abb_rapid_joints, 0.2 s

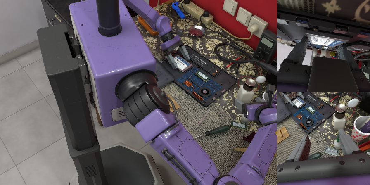R joints 39 64 126 103 101 57 -79, 511 -171 177, 20 80 -57, 97 -24 0, 69. L joints 53 73 85 101 129 30 -97, 440 239 28, 26 -69 -67, 93 36 -1, 77. Torso joints 784. Base. Camera -107 -685 1096, 21 59 -78, 94 -34 -1
T_ROB_R: MoveAbsJ [39.4,63.9,125.9,103.0,100.6,56.6,-79.2], vmax, fine, tool0;
T_ROB_R: g_MoveTo 69.5;
T_ROB_L: MoveAbsJ [52.5,73.0,85.1,101.1,128.6,30.0,-96.8], vmax, fine, tool0;
T_ROB_L: g_MoveTo 76.9;
Set_torso [784.1];
Set_base [0.0,0.0,0.0];

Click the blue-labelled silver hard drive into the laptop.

T_ROB_R: MoveAbsJ [41.1,64.6,123.0,108.5,93.1,54.1,-70.9], vmax, fine, tool0;
T_ROB_L: MoveAbsJ [53.5,74.1,85.0,102.5,127.8,30.3,-95.7], vmax, fine, tool0;
T_ROB_L: g_MoveTo 83.9;
Set_base [0.1,0.0,0.0];
